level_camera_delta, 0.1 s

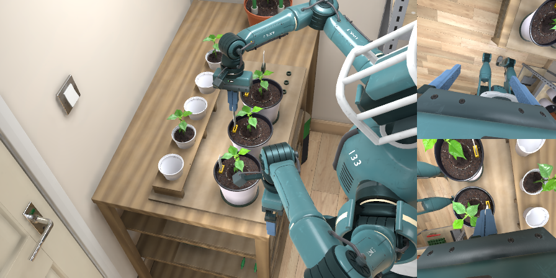R -38 1049 965, -5 98 -21, -96 1 29, 0. L 58 985 559, 0 100 0, 30 0 96, 110. Base. Camera 2111, -9 78 62, 99 11 0

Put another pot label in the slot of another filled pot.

R500513499500500500499 L500500500 B500500500
